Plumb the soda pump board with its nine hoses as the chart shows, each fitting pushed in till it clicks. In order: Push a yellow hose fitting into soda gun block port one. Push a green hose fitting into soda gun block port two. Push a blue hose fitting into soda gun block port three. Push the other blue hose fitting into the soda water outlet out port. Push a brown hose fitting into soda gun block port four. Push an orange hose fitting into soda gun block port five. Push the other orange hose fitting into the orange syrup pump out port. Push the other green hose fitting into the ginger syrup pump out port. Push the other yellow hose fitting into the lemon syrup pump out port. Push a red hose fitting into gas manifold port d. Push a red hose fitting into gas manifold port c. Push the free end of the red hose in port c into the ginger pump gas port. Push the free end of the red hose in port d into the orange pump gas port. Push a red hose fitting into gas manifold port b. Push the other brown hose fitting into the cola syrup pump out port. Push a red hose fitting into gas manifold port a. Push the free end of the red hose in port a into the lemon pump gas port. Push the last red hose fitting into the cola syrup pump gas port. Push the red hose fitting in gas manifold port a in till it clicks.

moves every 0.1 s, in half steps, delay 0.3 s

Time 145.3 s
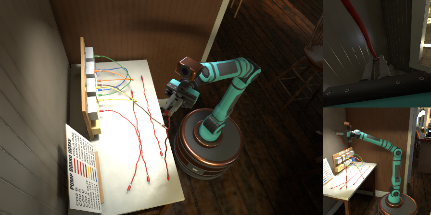C554 R519636350444493418583500444012

R446644577519520486500
R448648574521522482500
R448650574523522479500
R448650574524522477500
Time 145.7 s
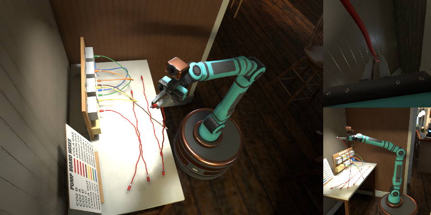C554 R511654363436501423577500436012

R448652574525520475500
R448652574526520473500
R449650575524520472500
R449648575523520471500
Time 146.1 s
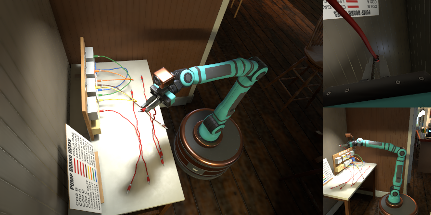C554 R502680376428519433568500427012

R449648575522520473500
R451648576519520474500
R452646574517520477500
R452646574514520478500
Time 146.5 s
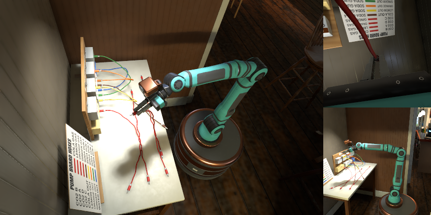C554 R492709390426541446559500419012

R452644574512520482500
R450644573508520486500
R452642574506520490500
R449640575504520493500
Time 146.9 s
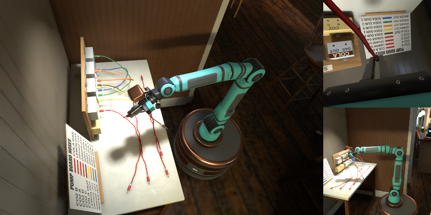C554 R485731401426552457550499414012

R448636577504522497500
R444628581503522499500
R438622587502520501500
R428612593500520500500
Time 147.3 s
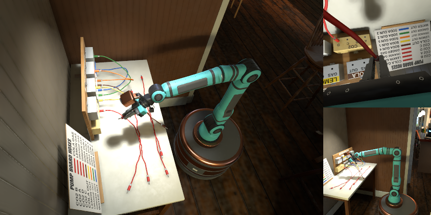C554 R476755413425557467540499408012

R419604592500520500500
R415582572500518500500
R418562544502514501500
R432538519502510501500
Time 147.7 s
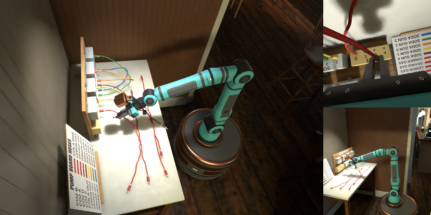C554 R464775428421557476529499404013

R449520501
R471508498
hold
R498498499
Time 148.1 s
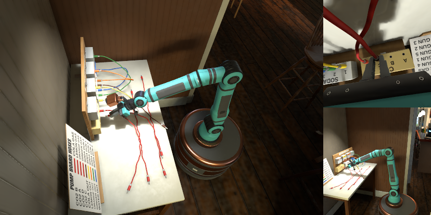C554 R451784433420557482522500403012

R501496498
hold
hold
hold
